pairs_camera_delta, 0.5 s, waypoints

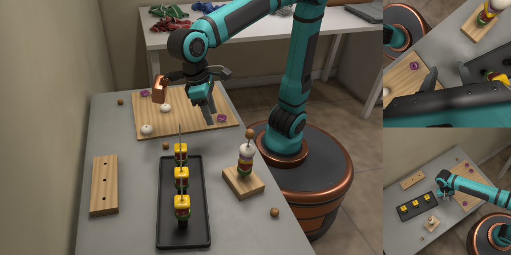R 59 -36 887, 31 78 54, -20 61 -77, 48. Camera 660, 0 -78 -63

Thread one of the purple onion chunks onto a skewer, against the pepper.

position x=+41 y=-23 z=+157 rotation rx=+0.4 ry=+2.2 rz=+2.3
